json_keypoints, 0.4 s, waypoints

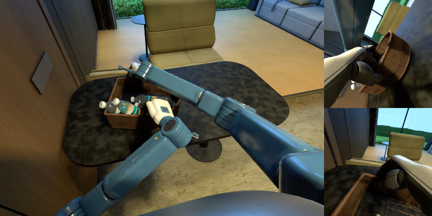R 998 -24 893, 28 43 -86, 94 -28 17, 0, tips 21 62 175, 29 84 177, 5 83 178, -18 82 172, -39 83 155. L 663 -107 897, 43 36 -83, -90 20 -39, 3, tips 21 -59 176, 29 -79 178, 6 -86 178, -17 -92 172, -39 -82 155. Camera 141 -22 1516, 67 -17 -72, -25 -97 0
{"right": {"points": [964.0, -75.4, 996.5, 988.4, -21.2, 891.8, 1007.2, -26.8, 895.1], "thumb": [21.4, 62.3, 174.8], "index": [29.5, 84.3, 176.9], "middle": [5.4, 82.7, 177.5], "ring": [-18.2, 82.0, 172.1], "little": [-39.4, 83.1, 155.2]}, "left": {"points": [610.8, -149.5, 996.5, 652.8, -104.6, 892.8, 673.2, -109.2, 901.6], "thumb": [21.2, -58.7, 175.9], "index": [29.1, -79.2, 178.2], "middle": [5.6, -86.1, 177.6], "ring": [-17.4, -92.1, 171.8], "little": [-38.7, -81.9, 155.3]}}

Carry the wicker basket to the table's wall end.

{"right": {"points": [971.1, 20.2, 999.9, 987.9, 78.7, 896.0, 1007.4, 75.7, 899.4], "thumb": [25.1, 88.5, 162.7], "index": [28.7, 71.4, 172.9], "middle": [5.7, 74.5, 173.9], "ring": [-17.0, 79.0, 171.4], "little": [-38.8, 82.0, 154.4]}, "left": {"points": [629.9, -109.1, 1001.3, 666.7, -57.8, 898.8, 685.1, -59.2, 906.6], "thumb": [25.4, -87.9, 162.8], "index": [28.1, -61.2, 171.1], "middle": [5.8, -80.3, 174.8], "ring": [-17.8, -89.7, 170.9]}}
